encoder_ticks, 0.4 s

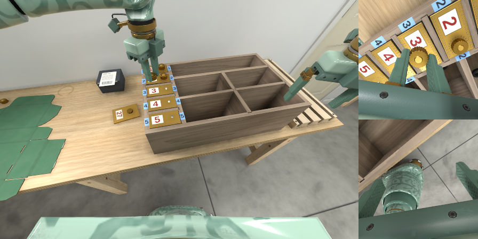R joints 100 74 -71 114 -132 135 3, 427 -373 238, 0 1 -100, -21 -98 -1, 110. L joints 121 20 -104 82 143 -105 150, 544 91 235, -1 0 -100, 85 -52 -1, 27. Torso joints 261. Base. Head 0 54. Camera 171 0 499, 58 0 -81, 0 -100 0
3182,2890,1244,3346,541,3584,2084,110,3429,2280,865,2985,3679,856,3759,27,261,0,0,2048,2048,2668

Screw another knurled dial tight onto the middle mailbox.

3182,2890,1244,3346,542,3584,2084,110,3406,2204,842,2936,3650,918,3844,0,261,0,0,2048,2048,2668
